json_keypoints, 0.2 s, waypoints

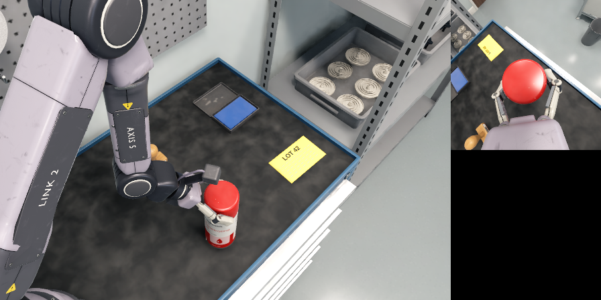R 366 -17 156, 58 -38 -72, -56 -83 -1, 64. Camera 117 -251 810, 42 39 -82, 71 -71 2
{"arm": {"points": [296.7, 28.8, 242.6, 389.4, 18.1, 156.2, 342.6, -51.9, 155.7]}}

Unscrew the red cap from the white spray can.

{"arm": {"points": [310.0, -5.1, 242.1, 401.6, -7.0, 156.1, 369.4, -74.6, 155.9]}}
